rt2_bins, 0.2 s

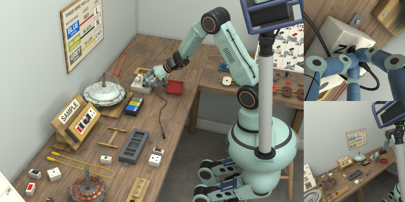R 530 -197 834, 72 10 -68, 68 8 73, 0, tips 0 -2 142, 10 4 145, -9 3 145. Base. Camera 86 1453 1894, 20 -80 -57, -96 -26 3

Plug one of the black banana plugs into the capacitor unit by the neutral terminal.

0 128 128 131 128 128 128 209 128 128 128 128 128 128 128 128 128 128 128 128
